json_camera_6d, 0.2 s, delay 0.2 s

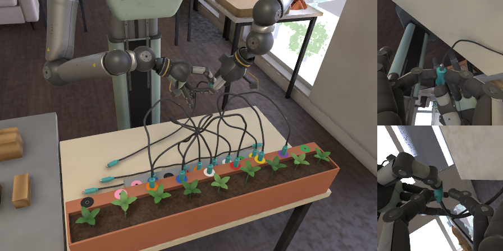R 68 -135 995, 88 29 37, -47 51 72, 25, tips 0 -22 145, 23 103 129, 0 21 147, -23 99 132. L 83 -123 1004, -50 48 72, -47 54 -69, 6, tips 0 14 128, 23 -78 145, 0 -10 130, -23 -77 146. Base. Camera 711, 7 -76 -64
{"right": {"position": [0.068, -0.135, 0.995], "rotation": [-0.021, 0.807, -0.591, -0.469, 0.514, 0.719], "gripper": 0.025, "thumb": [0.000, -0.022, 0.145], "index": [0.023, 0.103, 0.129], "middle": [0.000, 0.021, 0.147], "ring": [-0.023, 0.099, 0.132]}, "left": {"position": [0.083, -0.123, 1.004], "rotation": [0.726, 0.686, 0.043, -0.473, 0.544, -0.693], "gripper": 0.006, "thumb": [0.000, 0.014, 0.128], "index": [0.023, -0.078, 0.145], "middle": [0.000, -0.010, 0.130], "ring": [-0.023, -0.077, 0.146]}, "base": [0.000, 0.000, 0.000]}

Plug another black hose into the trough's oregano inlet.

{"right": {"position": [0.069, -0.134, 0.996], "rotation": [-0.021, 0.807, -0.591, -0.468, 0.514, 0.719], "gripper": 0.007, "thumb": [0.000, -0.014, 0.146], "index": [0.023, 0.103, 0.129], "middle": [0.000, 0.011, 0.147], "ring": [-0.023, 0.103, 0.129]}, "left": {"position": [0.083, -0.123, 1.003], "rotation": [0.726, 0.686, 0.044, -0.473, 0.544, -0.693], "gripper": 0.000, "thumb": [0.000, -0.002, 0.117], "index": [0.023, -0.079, 0.145], "middle": [0.000, 0.016, 0.111], "ring": [-0.023, -0.077, 0.146]}, "base": [0.000, 0.000, 0.000]}
